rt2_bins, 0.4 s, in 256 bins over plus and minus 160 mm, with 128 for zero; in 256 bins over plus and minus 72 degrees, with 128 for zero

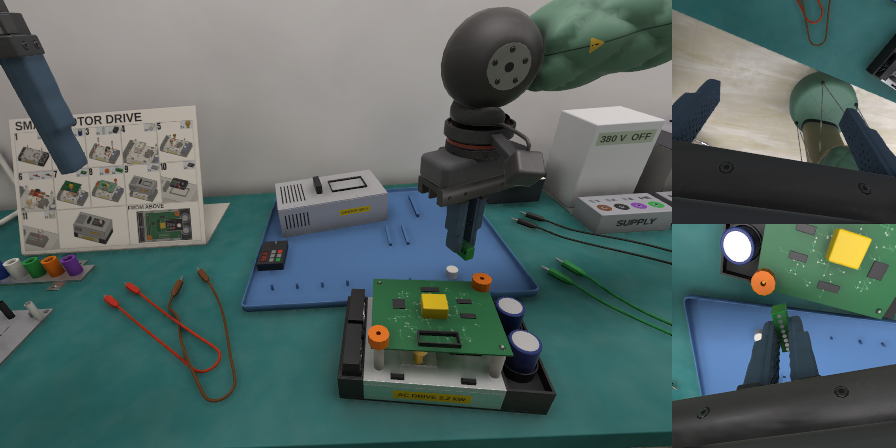R 603 29 997, 1 0 -100, -20 98 0, 10. L 532 446 1183, 0 0 -100, 0 -100 0, 110. Camera 278 228 1251, 84 -10 -53, -16 -98 -7

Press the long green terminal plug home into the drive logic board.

0 84 159 135 128 128 189 255 128 128 128 128 128 128 0
